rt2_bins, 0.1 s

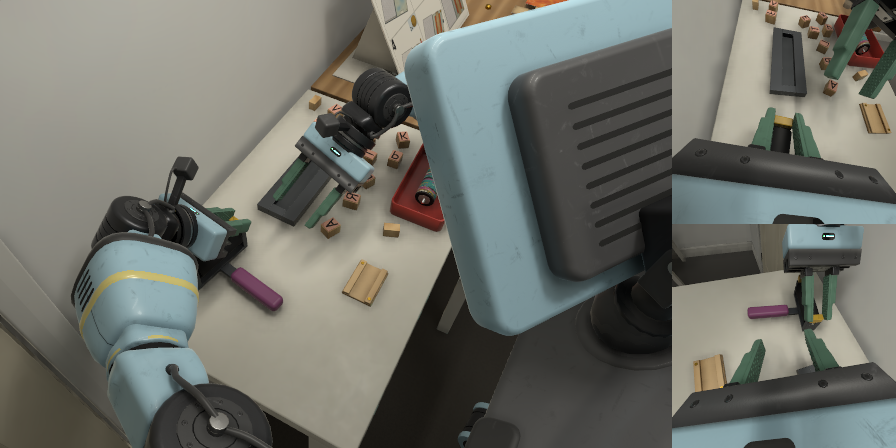R 577 -80 105, 25 71 -66, 96 -10 26, 56. L 660 -26 70, -7 -77 -64, -100 10 0, 25. Base. Camera 289 324 705, 29 -54 -79, -85 -52 5

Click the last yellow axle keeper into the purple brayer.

0 128 128 128 128 128 128 125 128 128 126 128 128 128 255 128 128 128
